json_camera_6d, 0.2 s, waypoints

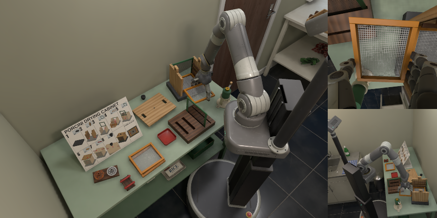R 272 -134 1706, 1 64 77, -44 -69 57, 142, tips 0 -85 176, 30 81 179, 0 81 179, -30 81 179. Base. Camera 1357, -1 -64 -77
{"arm": {"position": [0.272, -0.134, 1.706], "rotation": [-0.896, 0.346, -0.279, -0.444, -0.688, 0.573], "gripper": 0.142, "thumb": [0.000, -0.085, 0.176], "index": [0.030, 0.081, 0.179], "middle": [0.000, 0.081, 0.179], "ring": [-0.030, 0.081, 0.179]}, "base": [0.000, 0.000, 0.000]}

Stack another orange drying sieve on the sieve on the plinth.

{"arm": {"position": [0.267, -0.141, 1.712], "rotation": [-0.897, 0.345, -0.277, -0.443, -0.692, 0.570], "gripper": 0.128, "thumb": [0.000, -0.059, 0.181], "index": [0.030, 0.067, 0.181], "middle": [0.000, 0.067, 0.182], "ring": [-0.030, 0.066, 0.181]}, "base": [0.000, 0.000, -0.001]}
